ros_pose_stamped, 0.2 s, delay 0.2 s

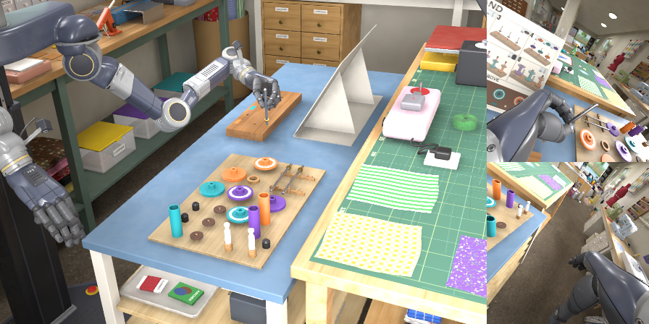R 457 -257 173, 0 0 -100, 100 0 0, 96, tips 15 -12 123, 21 106 124, 4 106 125, -13 107 122, -28 104 102. L 488 523 142, 43 -79 -43, -88 -47 0, 3, tips 15 -38 124, 23 -56 125, 7 -56 125, -10 -43 56, -22 -42 51. Base. Camera 1282 -827 808, -48 73 -48, 85 53 -5
right_pose: {position: {x: 0.4566, y: -0.2569, z: 0.1730}, orientation: {x: -0.707, y: -0.707, z: 0.000, w: 0.001}}
right_gripper: {position: 0.0960}
right_thumb: {thumb_x: 0.0150, thumb_y: -0.0119, thumb_z: 0.1231}
right_index: {index_x: 0.0211, index_y: 0.1056, index_z: 0.1242}
right_middle: {middle_x: 0.0040, middle_y: 0.1062, middle_z: 0.1253}
right_ring: {ring_x: -0.0125, ring_y: 0.1067, ring_z: 0.1216}
right_little: {little_x: -0.0282, little_y: 0.1044, little_z: 0.1022}
left_pose: {position: {x: 0.4878, y: 0.5232, z: 0.1419}, orientation: {x: 0.726, y: -0.435, z: 0.457, w: 0.273}}
left_gripper: {position: 0.0026}
left_thumb: {thumb_x: 0.0148, thumb_y: -0.0385, thumb_z: 0.1241}
left_index: {index_x: 0.0233, index_y: -0.0561, index_z: 0.1248}
left_middle: {middle_x: 0.0070, middle_y: -0.0560, middle_z: 0.1254}
left_ring: {ring_x: -0.0101, ring_y: -0.0425, ring_z: 0.0560}
left_little: {little_x: -0.0218, little_y: -0.0419, little_z: 0.0509}
base: {forward: 0.0000, left: 0.0000, turn_left: 0.000}

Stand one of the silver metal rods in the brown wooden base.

right_pose: {position: {x: 0.4566, y: -0.2570, z: 0.1730}, orientation: {x: -0.707, y: -0.707, z: 0.000, w: 0.001}}
left_pose: {position: {x: 0.4311, y: 0.5692, z: 0.1425}, orientation: {x: 0.671, y: -0.359, z: 0.573, w: 0.305}}
left_gripper: {position: 0.0000}
left_thumb: {thumb_x: 0.0168, thumb_y: -0.0528, thumb_z: 0.1186}
left_index: {index_x: 0.0219, index_y: -0.0498, index_z: 0.1227}
left_middle: {middle_x: 0.0061, middle_y: -0.0481, middle_z: 0.1217}
left_ring: {ring_x: -0.0103, ring_y: -0.0428, ring_z: 0.0560}
left_little: {little_x: -0.0213, little_y: -0.0419, little_z: 0.0507}
